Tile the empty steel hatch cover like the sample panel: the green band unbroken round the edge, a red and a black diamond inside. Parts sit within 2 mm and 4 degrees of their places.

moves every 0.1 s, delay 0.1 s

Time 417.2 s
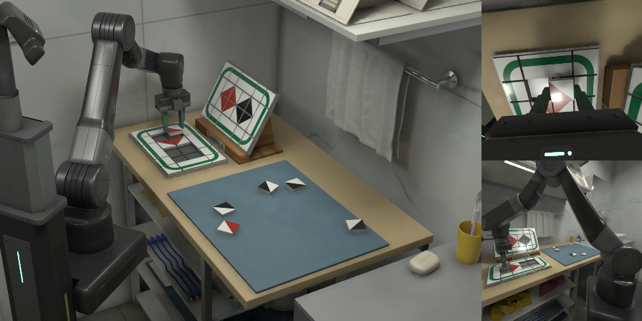C531 R448803810500600500587500550047e416692741

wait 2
R500499498
hold
R500499498
hold
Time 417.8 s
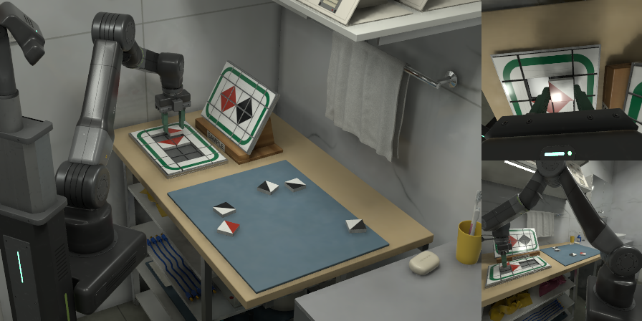C531 R448803810500600500587500550047e416692741

hold
R500501499
R500503499
R500504499
R500504499
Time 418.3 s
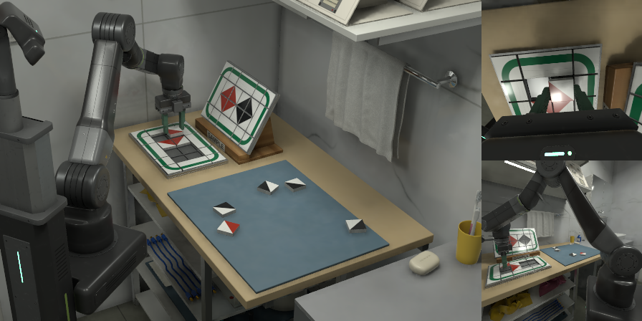C531 R449805810500600500587500550047e416692741

R500504499
R500504499
R500503499
R500502499
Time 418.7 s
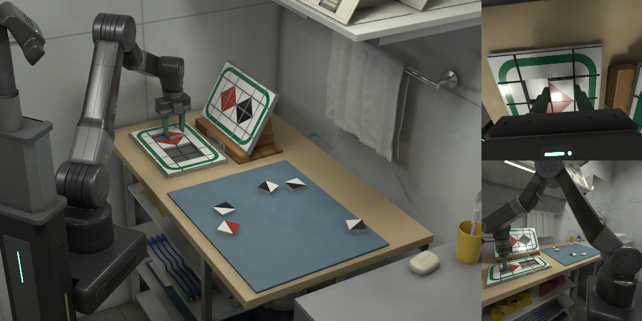C531 R449807810500600500587500550047e416693742

hold
hold
R500500499500500500511
hold
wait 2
